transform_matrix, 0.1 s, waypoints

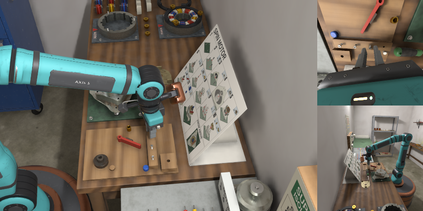R 549 -137 862, 0 0 -100, 9 100 0, 21. Camera 233 -841 1801, 30 62 -73, 89 -46 -1
matrix: -0.996 0.086 -0.001 0.549 0.086 0.996 -0.004 -0.137 0.001 -0.004 -1.000 0.862; gripper: 0.021

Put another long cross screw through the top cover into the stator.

matrix: -0.996 0.086 0.000 0.549 0.086 0.996 0.005 -0.137 0.001 0.004 -1.000 0.850
